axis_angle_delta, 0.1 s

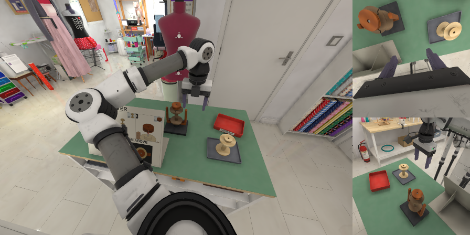R 678 17 282, -1 0 -100, -4 -100 0, 76. Camera 250 16 612, 71 14 -69, 19 -98 0

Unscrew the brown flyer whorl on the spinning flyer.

position: 4.2 4.2 -0.5; rotation: 0.37 -0.43 -0.82 0.4
